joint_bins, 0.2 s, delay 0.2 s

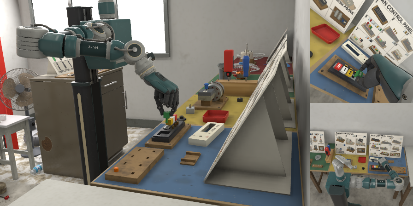R joints 45 93 -55 120 68 -50 36, 453 -358 88, -3 2 -100, 100 2 -3, 7, tips 15 32 124, 16 62 125, 6 45 63, -10 43 56, -22 42 51. Torso joints 631. Camera 824 -1332 383, -38 89 -24, 92 38 -6

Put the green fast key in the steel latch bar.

128 127 128 128 127 128 129 0 128 128 128 128 128 128 128 128 128 128 128 128 128 128 128 128
